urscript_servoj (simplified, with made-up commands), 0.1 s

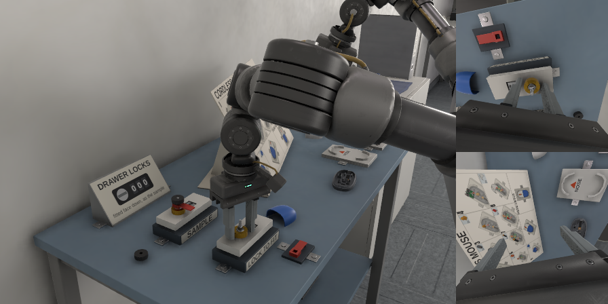R joints 137 42 -99 131 -84 18 -95, 458 -260 243, 38 0 -92, -92 -7 -38, 110. L joints 114 29 -116 105 -71 17 127, 522 228 60, 0 0 -100, 60 80 0, 39. Torso joints 610. Camera 300 918 538, 31 -86 -40, -94 -33 0
right: servoj([2.3831, 0.7288, -1.7311, 2.2818, -1.4601, 0.3158, -1.6663])
right: rq_move(0)
left: servoj([1.9943, 0.5040, -2.0227, 1.8337, -1.2475, 0.2912, 2.2227])
left: rq_move(165)
set_torso([0.610])

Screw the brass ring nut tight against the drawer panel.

left: servoj([1.9979, 0.5039, -2.0248, 1.8375, -1.2452, 0.2930, 2.1739])
left: rq_move(255)
